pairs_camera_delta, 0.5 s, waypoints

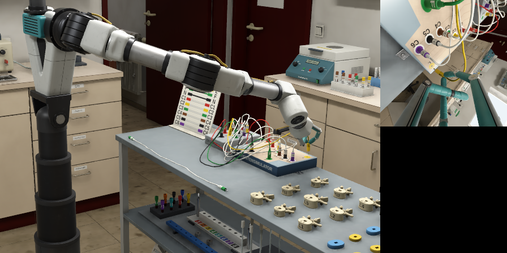R 429 58 2166, 33 37 87, 31 -91 27, 33, tips 0 53 154, 7 3 198, -7 4 198. Base. Camera 763, 2 -96 -28

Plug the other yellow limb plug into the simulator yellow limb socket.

position x=+0 y=+11 z=+3 rotation rx=+0.8 ry=-1.1 rz=+3.6 grip=-16 thumb thumb_x=+0 thumb_y=+0 thumb_z=+0 index index_x=-10 index_y=-1 index_z=-3 middle middle_x=+10 middle_y=-2 middle_z=-3 | base forward=+0 left=+0 turn_left=+0.0
